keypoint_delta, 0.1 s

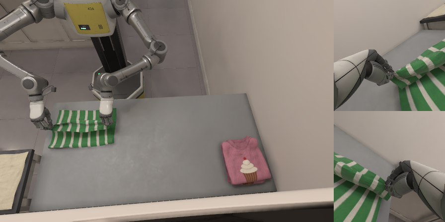R -614 944 376, 7 96 -26, 8 -26 -96, 0, tips 18 48 131, 23 63 135, 6 61 135, -11 57 132. L -306 943 400, -3 96 -26, -8 26 96, 0, tips 19 -52 131, 24 -63 137, 5 -57 135, -11 -53 132. Base. Camera 1844, 3 89 45, 100 -3 0

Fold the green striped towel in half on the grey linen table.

R501474484499500501499500501t503525487i498481492m500490495r500500500 L500474484500500499500500499t502476487i497524489m501508496r500499500
